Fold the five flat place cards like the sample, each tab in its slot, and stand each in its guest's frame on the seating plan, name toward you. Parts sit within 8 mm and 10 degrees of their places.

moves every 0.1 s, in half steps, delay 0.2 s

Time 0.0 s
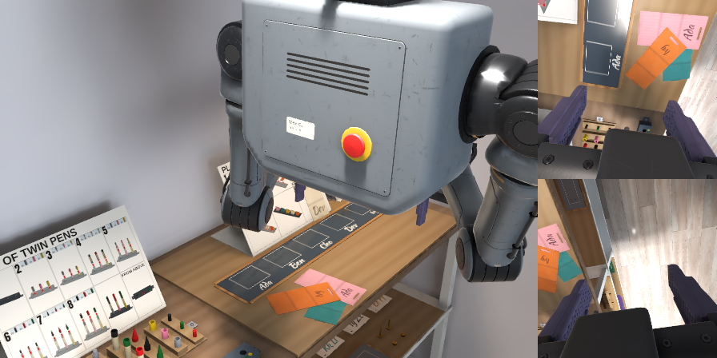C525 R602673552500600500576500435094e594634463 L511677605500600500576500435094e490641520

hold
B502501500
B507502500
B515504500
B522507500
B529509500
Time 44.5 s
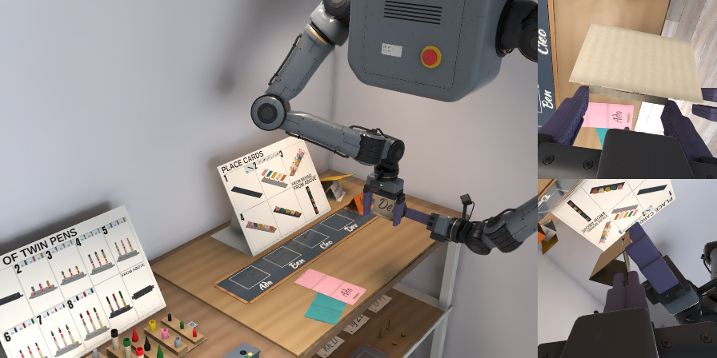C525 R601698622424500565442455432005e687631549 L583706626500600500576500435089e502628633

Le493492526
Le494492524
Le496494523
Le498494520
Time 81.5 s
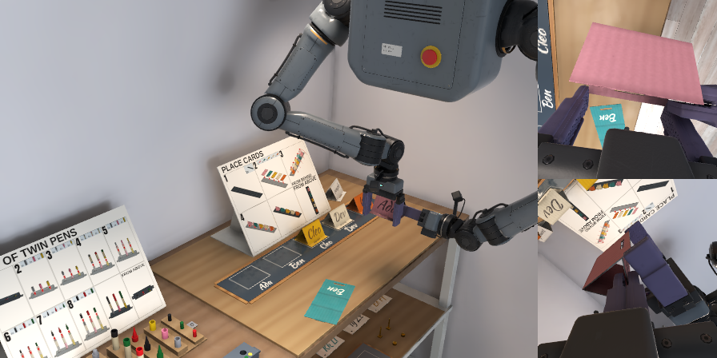C525 R595698627425499566442454432005e678634542 L583707626500600500576500435089e502628633

R533502481491500508500 L492502491
R535506494481500518500 L483502483
R546512517462500533500 L467504465
R556516537443500549500 L450508448
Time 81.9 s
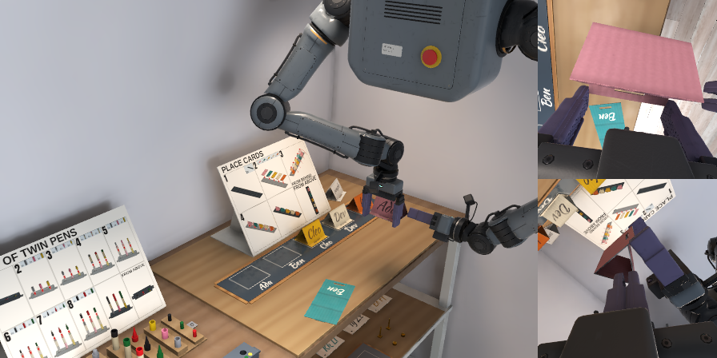C525 R603699622424500565444449435005e683631539 L582707625500600500576500435089e502627633

R557518551430500561500 L431516430499494501500
R550518552422500570500 L415522418499482501500
R545518551418500571500 L403528416497466500500
R540516549418500571500 L398532425496452502500
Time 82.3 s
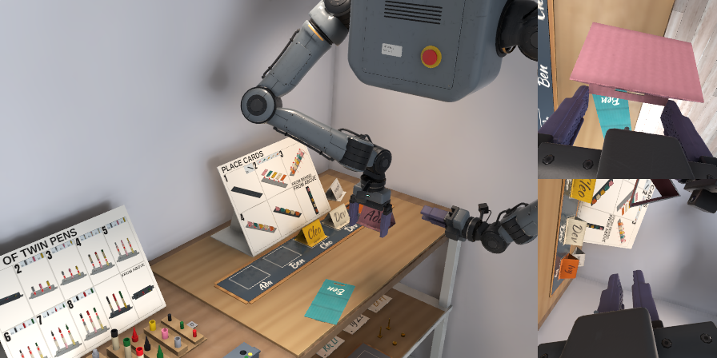C525 R615702631424500565473409469016e683632542 L570709612499600500579500438089e496623630

R534512543418500571500 L395538438496434502500
R524512533416500573500 L392544449497420500500
R515508522416500573500 L386548462496412499500
R509504514416500573500 L383552481496410499500e472450486
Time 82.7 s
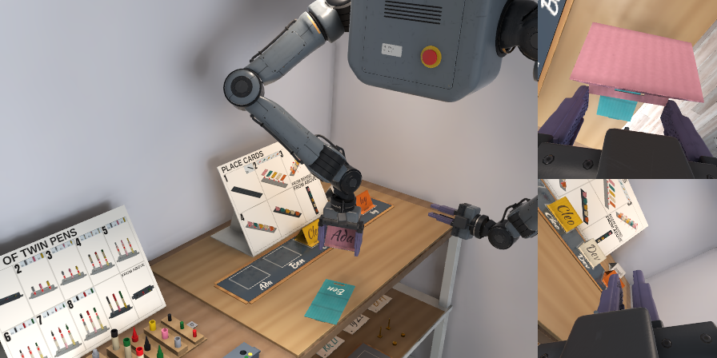C525 R623705640424500565520405523016e679635552 L550716598499600497595500469089e484609619

R505502507418500571500 L385556502496410499500e479466503
R501500501418498571500 L389556519494414497500e483488534
R500500500416498573500 L394554531494426497500e488506564
R499500501418500571500 L406552542497442497500e497518570
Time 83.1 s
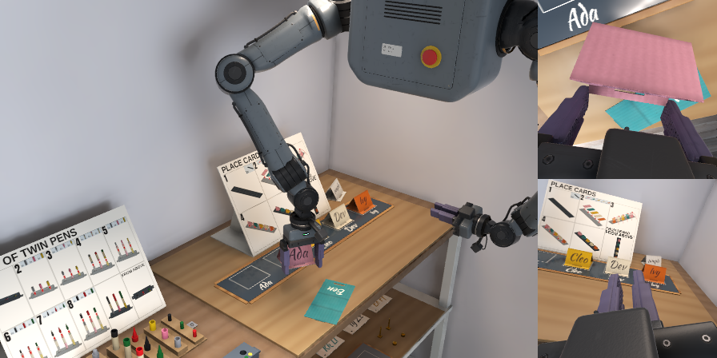C525 R625706643424500565560460569016e674637557 L525728593502600495594500535089e478598614

R500500500418500571500 L424546542497460500500e503518548
R499500499416500573500 L438542539497476500500
R500500500418500571500 L455538532499490499500
R500500500419498570500 L469534523
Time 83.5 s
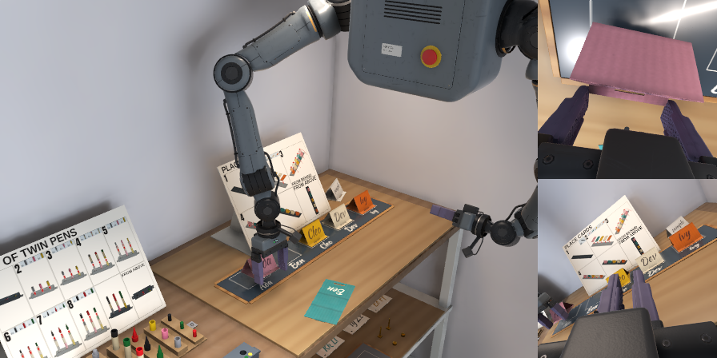C525 R625706643424500565556552565016e670638561 L502740601507600494567500574089e477600627

R501498501426498565500e499500513 L484526512
R500498503437500556500e504500498 L496518507
R500500497455500538500 L499510499
R499500499473500524500 L499504499500500500510
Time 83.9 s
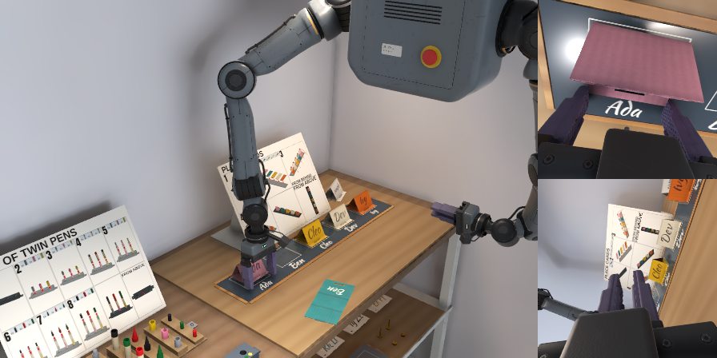C525 R625706643424500565516597518016e667639564 L496747606508600494565500576089e480604627

R500500500487500512500 L500502500
hold
hold
hold
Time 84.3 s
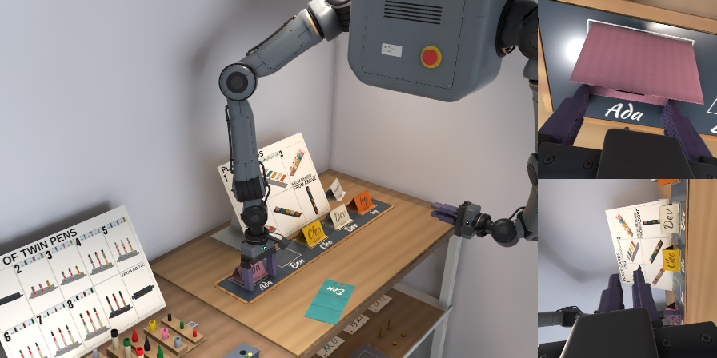C525 R625706643424500565500600500016e667639565 L496748606508600494565500576089e480606627

hold
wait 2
L500498500508500509500
L500494500514500515500
L507488493509506511500
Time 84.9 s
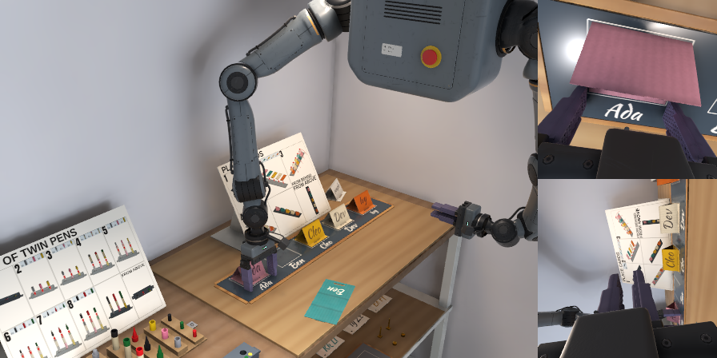C525 R625706643424500565500600500016e667639565 L496748606507600495565500576094e481606627

L512482489504518504500
L519476488501534501500
L524472482500550500500e491492525
L532472483500568500500e495498533
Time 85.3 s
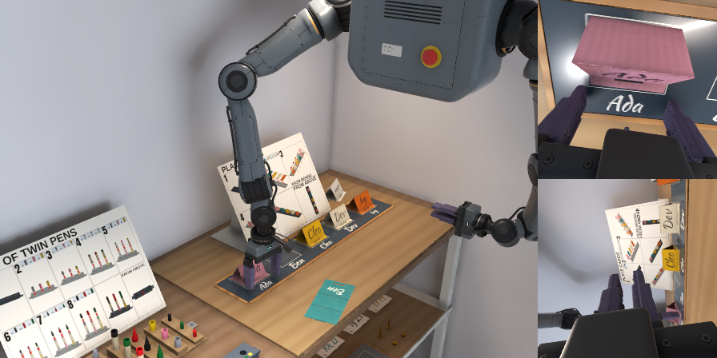C525 R625706643424500565500600500016e667639565 L498745605500600500573500569094e480605624

L535474485500582500500e499504534
L538478488500588500500e503510535
L541482491500590500500
L542486495500592500500
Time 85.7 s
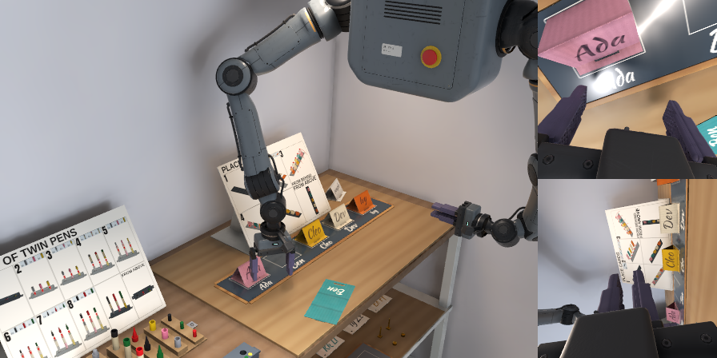C525 R625706643424500565500600500016e667639564 L505739601500600500598500521094e479604630

L544488496500592500500
L544490499500590500500
L545492497500590500500
L545494500500590500500e523524534
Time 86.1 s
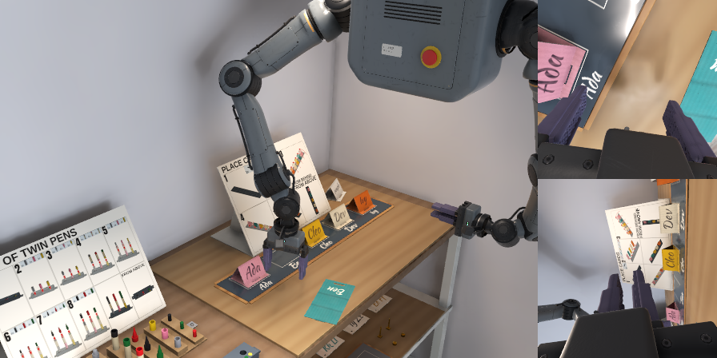C525 R625706643424500565500600500016e667639564 L514736600500600500588500452094e481608637

L544496502500590500500
L546498506500590500500
L546498503500590500500
L544500505500590500500
